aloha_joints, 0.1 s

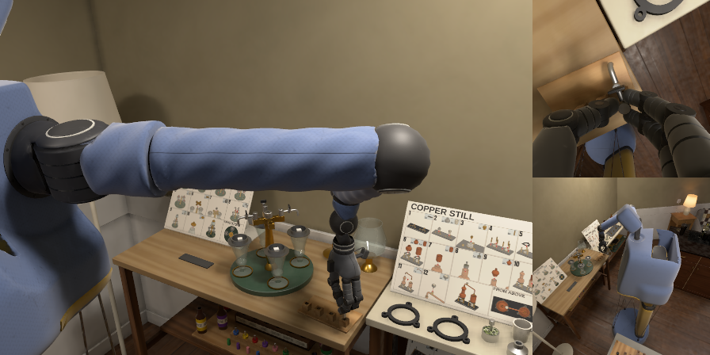R joints 99 79 -128 107 -62 -7 -110, 547 -633 78, 0 0 -100, -70 -71 0, 4, tips 0 -14 176, 15 11 178, -15 14 178. Torso joints 904. Base. Camera -540 -864 891, 87 36 -35, 36 -93 -6
[1.721, 1.386, -2.226, 1.861, -1.075, -0.116, -1.925, 0.02, 0.000, -0.014, 0.176, 0.015, 0.011, 0.178, -0.015, 0.014, 0.178, 0.904, 0.000, 0.000, 0.000]

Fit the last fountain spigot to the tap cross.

[1.738, 1.379, -2.186, 1.896, -1.132, -0.111, -1.704, 0.00, 0.000, -0.004, 0.172, 0.015, 0.005, 0.175, -0.015, 0.004, 0.174, 0.904, 0.000, 0.000, 0.000]
